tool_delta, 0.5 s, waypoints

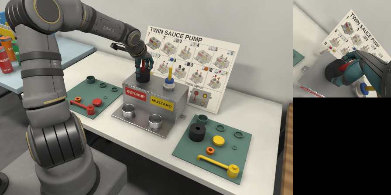R -3 461 786, -2 100 0, 60 1 80, 51, tips 12 8 105, 21 71 105, 5 71 105. Base. Camera 616, 1 60 80, 100 -2 0

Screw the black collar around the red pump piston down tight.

R501501498497499626485t502522497i498489499m500489498 B500500500
